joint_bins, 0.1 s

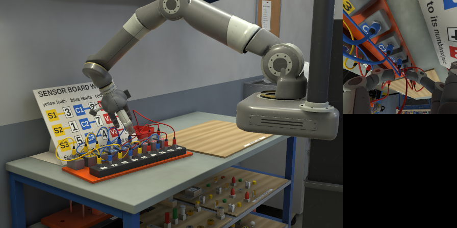R joints -2 57 -4 74 -38 84 33, 635 -82 99, -35 -29 -89, 63 -78 1, 25, tips 0 -25 158, 30 125 157, 0 23 160, -30 125 157. Torso joints 865. Base. Camera -159 1385 506, 38 -90 -20, -92 -39 1

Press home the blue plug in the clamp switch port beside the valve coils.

128 130 128 128 129 125 130 41 128 128 128 128 128 128 128 128 128 128 128 128 128 128 128 128
